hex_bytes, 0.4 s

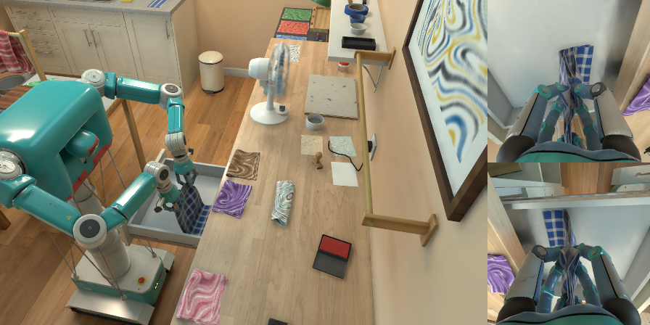R -273 1080 882, 19 98 4, -49 5 87, 7, tips 0 -11 122, 10 0 122, 0 9 121, -11 0 122. L -239 1082 1014, 14 98 -13, 86 -6 50, 7, tips 0 12 122, 7 0 121, 0 -8 120, -13 0 123. Base. Camera 2011, 0 69 73, 100 1 0

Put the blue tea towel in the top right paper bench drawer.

8C28938F18007F37D5FFF8008008008008008008008008008008008008CD7518F67F88027D7FFF800800800800800800800800800800800800800800800
